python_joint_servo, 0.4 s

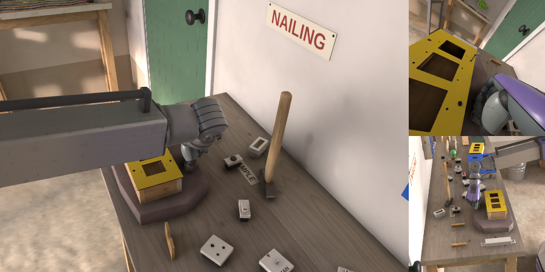R joints -3 80 228 32 -73 -73, 752 141 32, -9 -6 -99, 33 94 -9, 0, tips 17 42 102, 20 51 102, 7 32 71, -8 28 65, -16 31 56. Torso joints 678. Base. Camera 502 -407 601, 37 69 -62, 89 -45 3
arm.servo_j([-0.060, 1.403, 0.228, 0.563, -1.269, -1.280])
arm.gripper.move(0.000)
arm.move_thumb(0.017, 0.042, 0.102)
arm.move_index(0.020, 0.051, 0.102)
arm.move_middle(0.007, 0.032, 0.071)
arm.move_ring(-0.008, 0.028, 0.065)
arm.move_little(-0.016, 0.031, 0.056)
torso.move(0.678)
base.move(0.000, 0.000, 0.000)

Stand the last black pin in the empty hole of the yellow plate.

arm.servo_j([-0.061, 1.411, 0.227, 0.561, -1.275, -1.275])
arm.move_thumb(0.018, 0.046, 0.101)
arm.move_index(0.021, 0.047, 0.099)
arm.move_middle(0.007, 0.033, 0.070)
arm.move_ring(-0.008, 0.029, 0.063)
arm.move_little(-0.016, 0.031, 0.057)
